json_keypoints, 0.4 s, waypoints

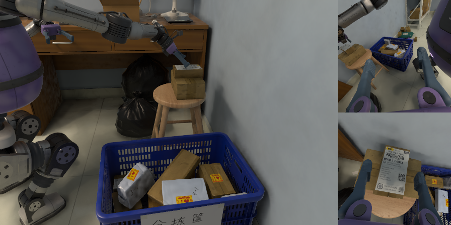R 743 -418 624, 53 -47 -71, -70 -71 -6, 100. L 335 35 736, -14 -95 -28, -99 13 4, 100. Camera -276 -1123 998, 69 54 -49, 62 -78 1
{"right": {"points": [679.2, -362.1, 708.9, 785.1, -375.2, 627.6, 701.4, -460.9, 620.9]}, "left": {"points": [352.0, 148.6, 770.0, 275.9, 42.7, 738.4, 394.7, 26.9, 733.2]}}

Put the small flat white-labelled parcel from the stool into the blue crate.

{"right": {"points": [693.6, -373.6, 646.9, 799.8, -386.4, 566.0, 716.5, -472.5, 559.3]}, "left": {"points": [352.0, 148.6, 769.9, 275.9, 42.7, 738.3, 394.8, 26.8, 733.1]}}
